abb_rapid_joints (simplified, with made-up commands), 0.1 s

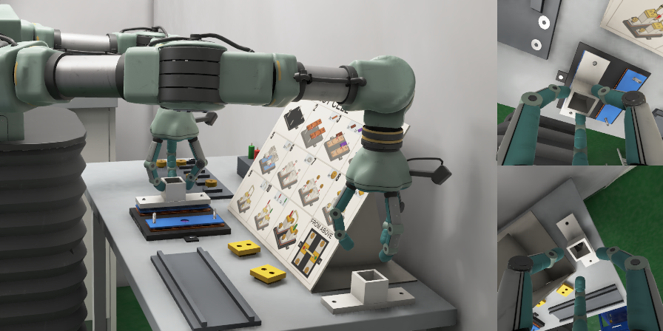R joints 101 49 -110 52 -109 103 -61, 582 -497 99, 0 0 -100, -86 -51 0, 56, tips 0 -36 146, 32 18 147, -31 18 147. L joints 85 9 -85 110 -135 119 23, 392 -32 71, 2 1 -100, 79 -62 1, 40, tips 0 28 146, 21 -13 146, -27 -15 146. Torso joints 340. Base. Camera 10 -1537 535, 32 91 -27, 95 -32 4
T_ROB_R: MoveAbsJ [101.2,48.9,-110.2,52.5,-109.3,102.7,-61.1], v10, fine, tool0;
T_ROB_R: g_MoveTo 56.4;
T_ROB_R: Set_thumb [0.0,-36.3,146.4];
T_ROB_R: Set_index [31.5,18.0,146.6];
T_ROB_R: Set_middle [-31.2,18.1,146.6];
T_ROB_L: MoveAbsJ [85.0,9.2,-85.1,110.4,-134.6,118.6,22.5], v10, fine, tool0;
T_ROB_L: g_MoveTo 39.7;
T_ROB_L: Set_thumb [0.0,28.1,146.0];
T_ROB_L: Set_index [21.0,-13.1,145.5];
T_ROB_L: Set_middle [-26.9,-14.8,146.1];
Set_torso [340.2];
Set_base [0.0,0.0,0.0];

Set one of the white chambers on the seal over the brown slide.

T_ROB_R: Set_thumb [0.0,-36.6,146.5];
T_ROB_R: Set_index [31.8,18.1,146.7];
T_ROB_R: Set_middle [-31.4,18.3,146.6];
T_ROB_L: MoveAbsJ [84.4,9.4,-85.5,110.5,-135.0,118.1,22.7], v40, fine, tool0;
T_ROB_L: g_MoveTo 24.7;
T_ROB_L: Set_thumb [-1.0,16.3,141.8];
T_ROB_L: Set_index [14.8,-11.0,143.4];
T_ROB_L: Set_middle [-11.7,-1.4,138.2];
